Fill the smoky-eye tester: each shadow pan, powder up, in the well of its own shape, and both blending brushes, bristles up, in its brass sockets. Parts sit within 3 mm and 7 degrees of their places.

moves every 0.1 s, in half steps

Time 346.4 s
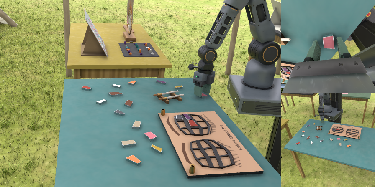C523 R582659618501600500575500566050e619533626

R500512500500500500460
R500508500500500500460
R500504500500502500460
R500502500500502500462
R500500500500500500500
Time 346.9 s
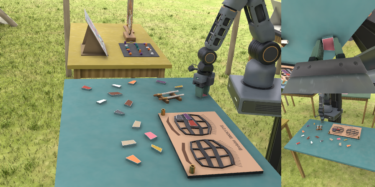C523 R582661618501600500576499565032e617534626

hold
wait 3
R500492500
R500484500
R499468497500498500500
R498456492500492500500
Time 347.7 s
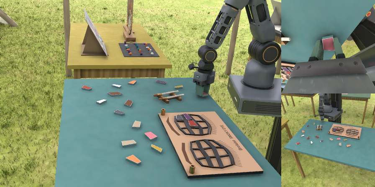C523 R582657618501600500575499566032e620533626

R496460478500476500500
R494474462500460500500
R490490443500444500500
R490496433500434500500
R489500427500428500500
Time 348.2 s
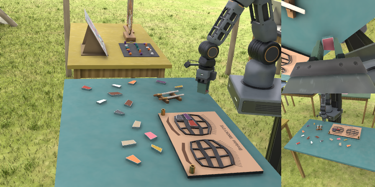C523 R580651607500600501545499589032e625531623

R489500427498424499500
R489500427498424499500
R489500427498426499500
R490500426500426500500
R489500427499426502500
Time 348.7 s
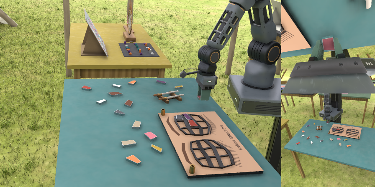C523 R577651588500600501479499598032e621534615

R488500425499426502500
R487500426498426499500
R489500427498426499500
R489500427500426500500
R489500427500426500500
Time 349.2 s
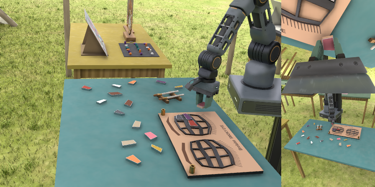C523 R574651569500600501422500563032e618539605

R489500427500426500500
R489500427498426499500
R489500427497426501500
R488502429499428502500
R491504434500432500500
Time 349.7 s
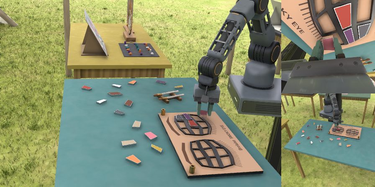C523 R571652550500600500400500501032e615545595

R493508449500448500500
R495512465500464500500
R497512483499482502500
R500508493
R500502500500498500500
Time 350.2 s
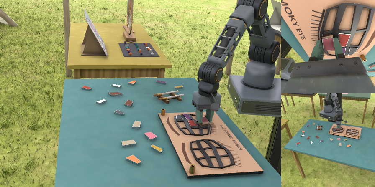C523 R570654541500600500404500472032e613550590

R500500500
hold
hold
R500504500
R499510502
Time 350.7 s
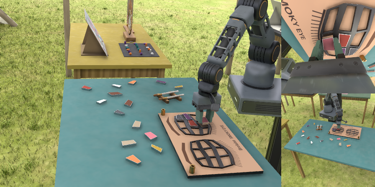C523 R570654541500600501404500472032e613550590

R499512502498502499500
R500510500
R500508500
R500508500
hold
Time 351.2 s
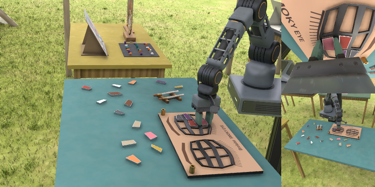C523 R570657541500600500404500472032e612551589

hold
hold
hold
R500500500
R500500500502500501510
R500500500502500501504
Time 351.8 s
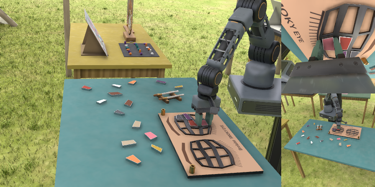C523 R570657541500600500404500472032e612552589

R500500500500500500500
hold
hold
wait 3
R500494500
R500486500
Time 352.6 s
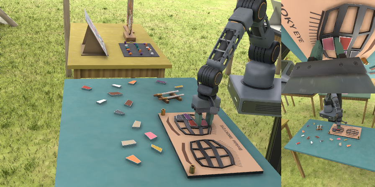C523 R569657541500600500404500472036e612551589

R498474506500502500500
R498470518500506500500
R494476549500518500500
R490488580500530500500
R486496606500540500500
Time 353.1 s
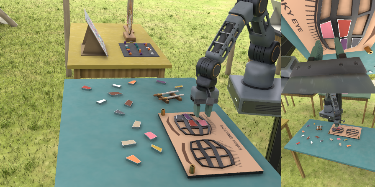C523 R568652551500600500401500484036e613546596

R485498623500546500500
R482500630500550500500
R483500633500552500500
R484500631503550499500
R483500633503550499500
